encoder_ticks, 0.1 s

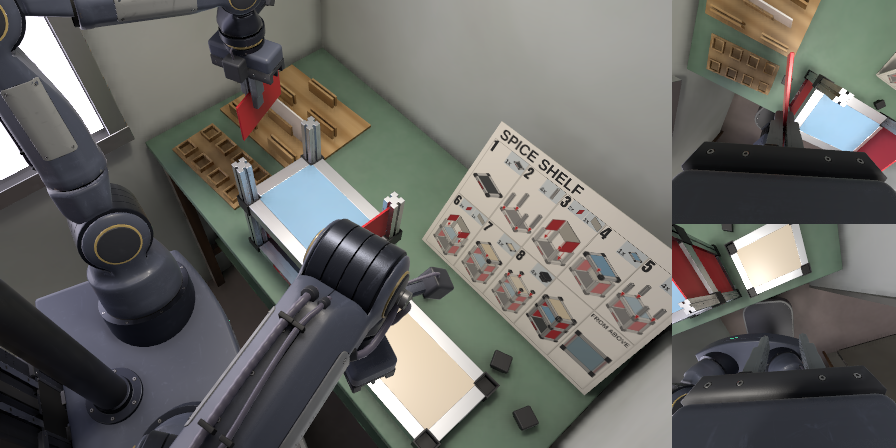R joints -55 -6 -23 103 -19 93 33, 303 -171 1144, 0 0 -100, 1 -100 0, 42. L joints 10 -3 4 101 -20 80 37, 352 332 1089, 0 0 -100, 64 -77 0, 3. Torso joints 496. Base. Camera 211 -342 1746, 22 49 -85, 92 -40 0
1425,1985,1787,3224,1834,3102,2421,42,2161,2016,2091,3195,1818,2962,2468,3,496,0,0,2048

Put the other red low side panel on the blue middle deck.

1425,1985,1787,3224,1834,3102,2420,42,2120,2007,2130,3180,1822,3013,2432,0,496,0,0,2048
